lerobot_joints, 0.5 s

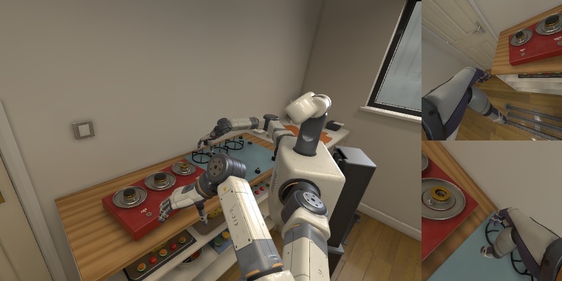R joints 82 82 -81 120 58 -71 61, 507 -396 137, 0 0 -100, 95 -31 0, 63, tips 15 8 124, 24 85 125, 6 86 125, -10 41 65, -21 40 59. L joints 105 82 -69 135 87 -91 53, 399 300 292, 0 0 -100, -100 0 0, 96, tips 15 12 123, 21 -106 124, 4 -106 125, -13 -107 122, -28 -104 102. Torso joints 691. Base. Camera 255 729 754, 18 -89 -42, -97 -22 6
{"right_j1.pos": 81.6, "right_j2.pos": 81.8, "right_j3.pos": -81.0, "right_j4.pos": 119.8, "right_j5.pos": 57.5, "right_j6.pos": -71.0, "right_j7.pos": 60.9, "right_grip.pos": 66, "right_thumb_x.pos": 15.2, "right_thumb_y.pos": 7.9, "right_thumb_z.pos": 124.5, "right_index_x.pos": 24.0, "right_index_y.pos": 85.5, "right_index_z.pos": 125.4, "right_middle_x.pos": 5.9, "right_middle_y.pos": 86.3, "right_middle_z.pos": 125.3, "right_ring_x.pos": -10.1, "right_ring_y.pos": 40.7, "right_ring_z.pos": 65.4, "right_little_x.pos": -21.2, "right_little_y.pos": 39.5, "right_little_z.pos": 59.0, "left_j1.pos": 104.6, "left_j2.pos": 81.9, "left_j3.pos": -68.9, "left_j4.pos": 135.4, "left_j5.pos": 87.1, "left_j6.pos": -91.4, "left_j7.pos": 53.0, "left_grip.pos": 100, "left_thumb_x.pos": 15.1, "left_thumb_y.pos": 12.0, "left_thumb_z.pos": 123.1, "left_index_x.pos": 21.1, "left_index_y.pos": -105.7, "left_index_z.pos": 124.2, "left_middle_x.pos": 4.0, "left_middle_y.pos": -106.2, "left_middle_z.pos": 125.3, "left_ring_x.pos": -12.5, "left_ring_y.pos": -106.9, "left_ring_z.pos": 121.5, "left_little_x.pos": -28.1, "left_little_y.pos": -104.4, "left_little_z.pos": 102.2, "t1.pos": 691.0, "forward.pos": 0.0, "left.pos": 0.0, "turn_left.pos": 0.0}

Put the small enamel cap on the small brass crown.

{"right_j1.pos": 78.3, "right_j2.pos": 98.7, "right_j3.pos": -80.1, "right_j4.pos": 118.4, "right_j5.pos": 61.6, "right_j6.pos": -63.9, "right_j7.pos": 54.2, "right_grip.pos": 66, "right_thumb_x.pos": 15.1, "right_thumb_y.pos": 8.1, "right_thumb_z.pos": 124.5, "right_index_x.pos": 24.0, "right_index_y.pos": 85.6, "right_index_z.pos": 125.3, "right_middle_x.pos": 5.9, "right_middle_y.pos": 86.2, "right_middle_z.pos": 125.3, "right_ring_x.pos": -10.2, "right_ring_y.pos": 40.7, "right_ring_z.pos": 65.5, "right_little_x.pos": -20.9, "right_little_y.pos": 39.7, "right_little_z.pos": 58.8, "left_j1.pos": 104.6, "left_j2.pos": 81.9, "left_j3.pos": -68.9, "left_j4.pos": 135.4, "left_j5.pos": 87.0, "left_j6.pos": -91.4, "left_j7.pos": 53.0, "left_grip.pos": 100, "left_thumb_x.pos": 15.1, "left_thumb_y.pos": 12.0, "left_thumb_z.pos": 123.1, "left_index_x.pos": 21.1, "left_index_y.pos": -105.7, "left_index_z.pos": 124.2, "left_middle_x.pos": 4.0, "left_middle_y.pos": -106.2, "left_middle_z.pos": 125.3, "left_ring_x.pos": -12.5, "left_ring_y.pos": -106.9, "left_ring_z.pos": 121.5, "left_little_x.pos": -28.1, "left_little_y.pos": -104.4, "left_little_z.pos": 102.2, "t1.pos": 691.0, "forward.pos": 0.1, "left.pos": 0.1, "turn_left.pos": 0.0}
